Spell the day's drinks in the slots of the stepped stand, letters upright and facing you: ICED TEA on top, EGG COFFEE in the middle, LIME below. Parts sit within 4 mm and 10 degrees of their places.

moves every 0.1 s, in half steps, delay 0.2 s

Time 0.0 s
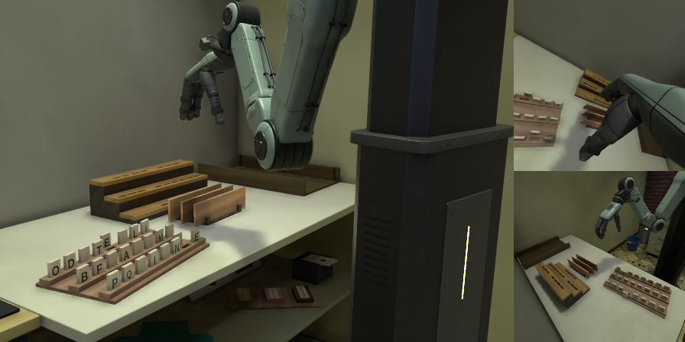C512 R467539602500600500432500573115t519487648i527625649m505626650r484626645e514544530

hold
B500500498
B500500494
B500500488
B500500482
B500500477
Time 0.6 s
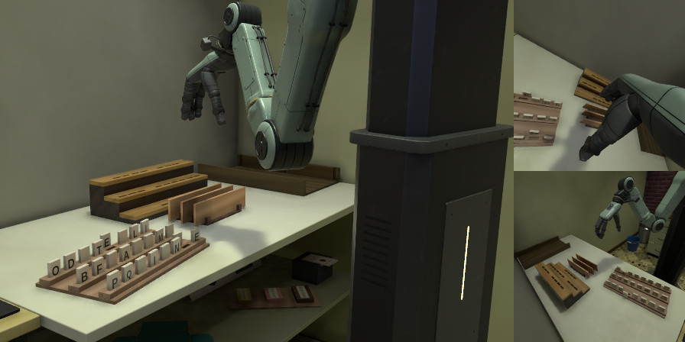C512 R468539603500600500432500574115t519487648i527625649m505626650r484626645e515544530

R501500501 B500500471
B500500466
B500500461
B500500457
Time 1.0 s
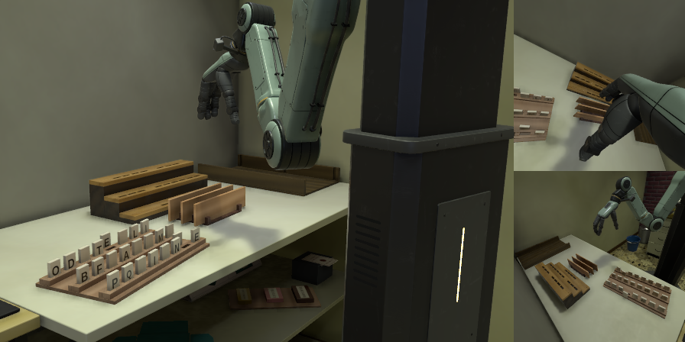C512 R478539609500600500438500579115t519487648i527625649m505626650r484626645e518544532

R503500500 B500500452
B500500448
B500500444
B500500441
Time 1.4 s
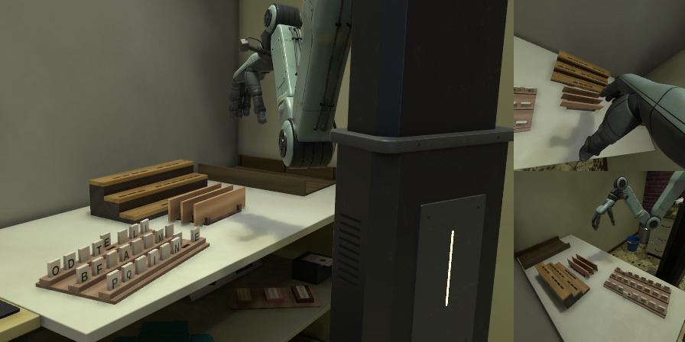C512 R498539617500600500450500587115t519487648i527625649m505626650r484626645e526544535

B500500439
B500500436
B500500434
B500500432
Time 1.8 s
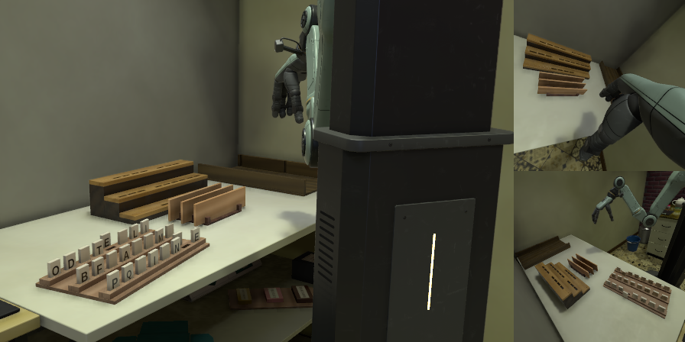C512 R524539623500600500467500594115t519487648i527625649m505626650r484626645e537544537

B500500432
B500500431
B500500431
B500500432
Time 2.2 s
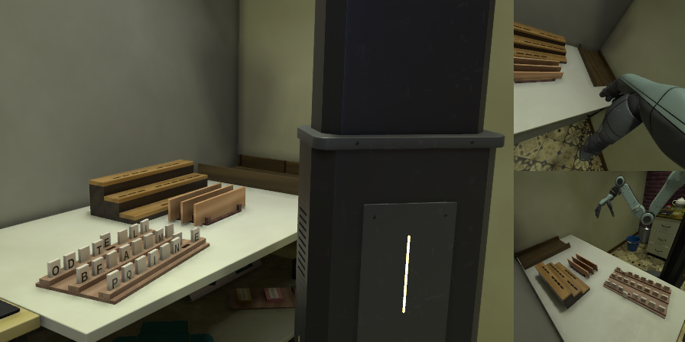C512 R555539624500600500487500599115t519487648i527625649m505626650r484626645e550544538

B500500433
B500500435
B500500436
B500500439
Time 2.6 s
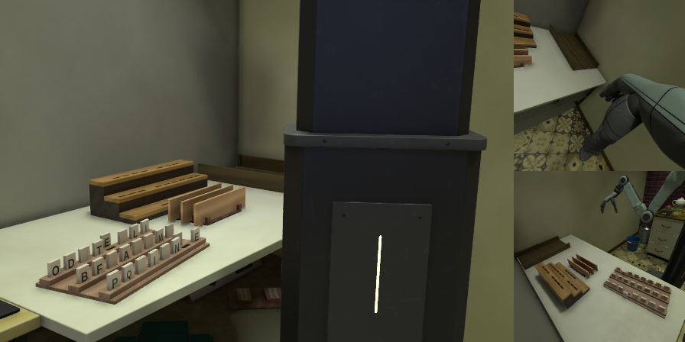C512 R586539619500600500508500600115t519487648i527625649m505626650r484626645e563544535

B500500442
B500500445
B500500449
B500500453
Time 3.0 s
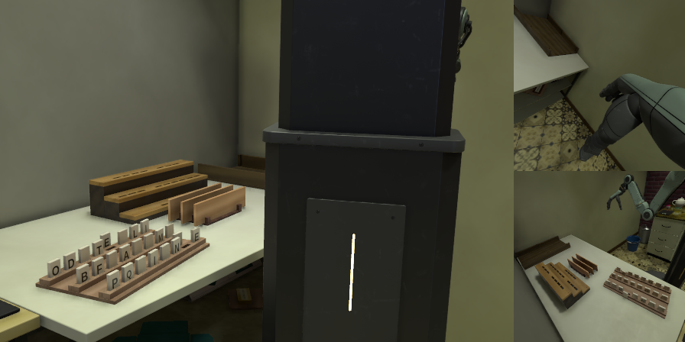C512 R612539609500600500526500596115t519487648i527625649m505626650r484626645e574544531

B500500457
B500500462
R498500501 B500500467
B500500472
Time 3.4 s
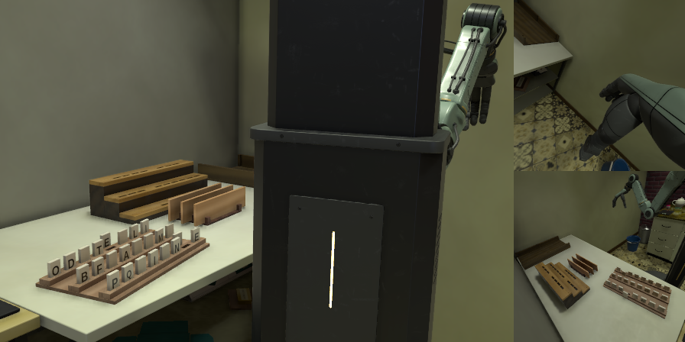C512 R630539598500600500540500592115t519487648i527625649m505626650r484626645e582544526

B500500478
B500500484
R499500503 B500500489
B500500494
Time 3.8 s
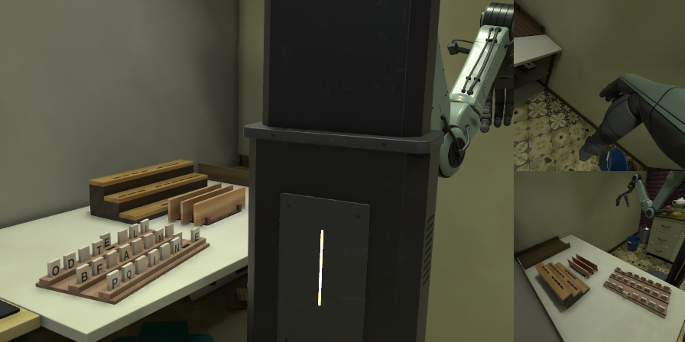C512 R639539591500600500547500588115t519487648i527625649m505626650r484626645e586544522

B503500499
B509500501
B518500501
R502502504 B527500500
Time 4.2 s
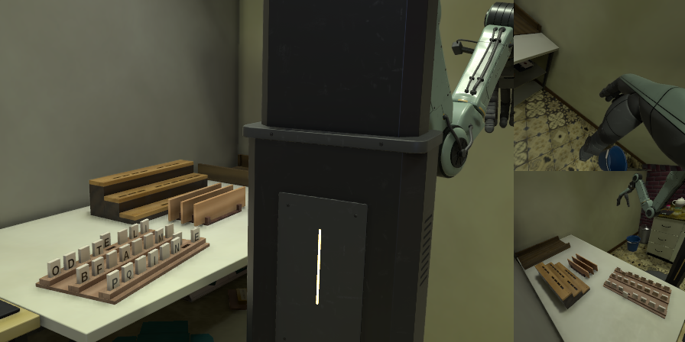C512 R641538590500600500548500588115t519487648i527625649m505626650r484626645e587544522

B535500501
B541500501
B547500501
B552500500
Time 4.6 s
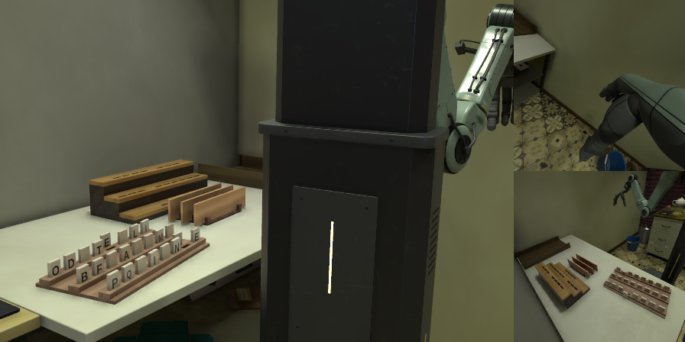C512 R647539601500600500548500588115t519487648i527625649m505626650r484626645e592544532

B556500500
B559500501
B561500501
B561500501
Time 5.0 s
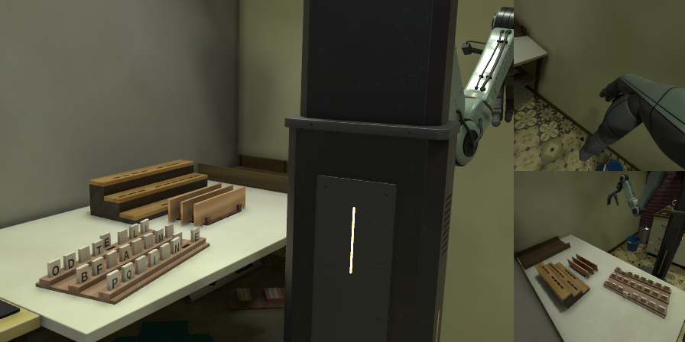C512 R659538622500600500548500588115t519487648i527625649m505626650r484626645e603544552

B560500501
B558500501
B554500500
B550500500
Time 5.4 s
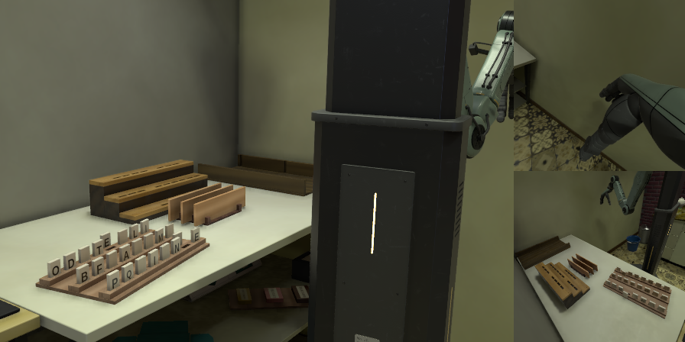C512 R671539646500600500548500588115t519487648i527625649m505626650r484626645e616544575

B545500500
B538500501
B531500501
B523500500
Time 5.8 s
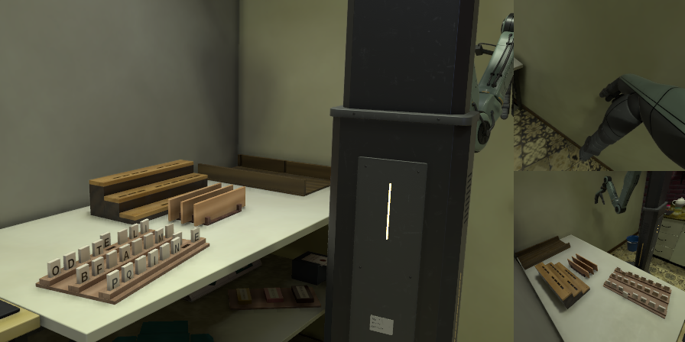C512 R681539665500600500548500588115t519487648i527625649m505626650r484626645e626544595

B514500500
B506500500
B501500502
B499500506
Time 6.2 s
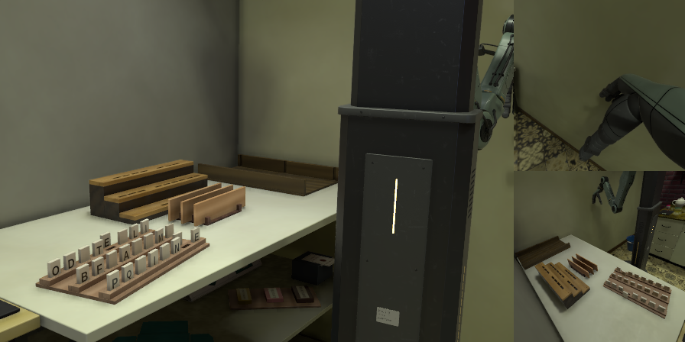C512 R686539674500600500548500588115t519487648i527625649m505626650r484626645e632544605

B500500512
B500500518
B500500523
R498500501 B500500528
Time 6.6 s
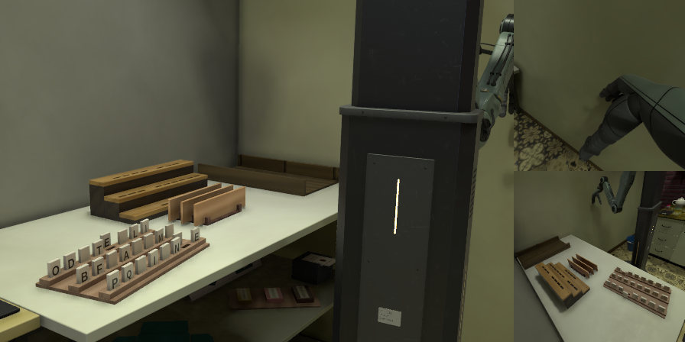C512 R682538675500600500545500589115t519487648i527625649m505626650r484626645e631544606

B500500532
B500500537
R499500502 B500500541
B500500545
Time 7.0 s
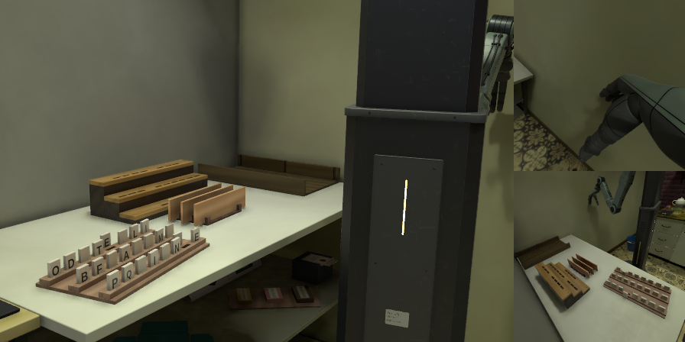C512 R671539683500600500537500593115t519487648i527625649m505626650r484626645e627544609

B500500549
B500500553
B500500556
B500500558
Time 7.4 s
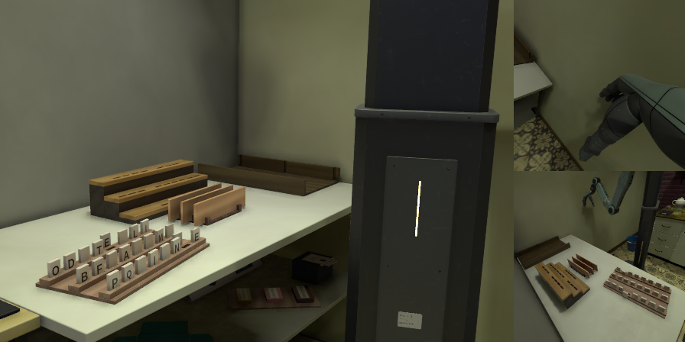C512 R652539694500600500523500597115t519487648i527625649m505626650r484626645e619544613

B500500561
B500500564
B500500566
B500500567
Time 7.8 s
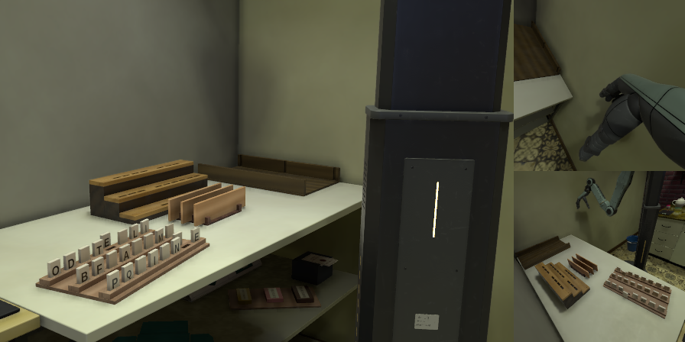C512 R623539704500600500503500600115t519487648i527625649m505626650r484626645e606544619

B500500568
B500500569
R498500500 B500500569
B500500569
